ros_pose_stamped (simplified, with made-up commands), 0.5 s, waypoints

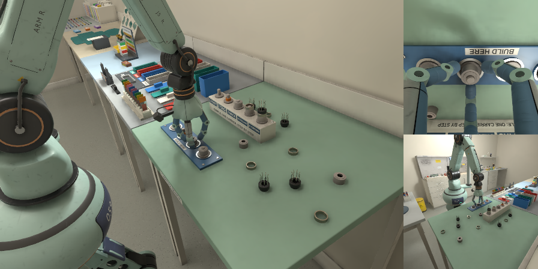R 334 145 30, 1 1 -100, 22 97 1, 36, tips 0 -26 146, 23 13 146, -23 13 146. Base. Camera 259 -559 497, 13 83 -54, 97 -22 -11
pose: {position: {x: 0.3336, y: 0.1445, z: 0.0296}, orientation: {x: 0.112, y: 0.994, z: 0.004, w: 0.004}}
gripper: {position: 0.0365}
thumb: {thumb_x: 0.0000, thumb_y: -0.0264, thumb_z: 0.1462}
index: {index_x: 0.0228, index_y: 0.0131, index_z: 0.1464}
middle: {middle_x: -0.0226, middle_y: 0.0130, middle_z: 0.1460}
base: {forward: 0.0000, left: 0.0000, turn_left: 0.000}

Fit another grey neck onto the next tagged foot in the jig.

pose: {position: {x: 0.3610, y: 0.1204, z: 0.0734}, orientation: {x: 0.112, y: 0.994, z: 0.004, w: 0.004}}
gripper: {position: 0.0370}
thumb: {thumb_x: 0.0000, thumb_y: -0.0261, thumb_z: 0.1462}
index: {index_x: 0.0236, index_y: 0.0136, index_z: 0.1464}
middle: {middle_x: -0.0227, middle_y: 0.0132, middle_z: 0.1460}
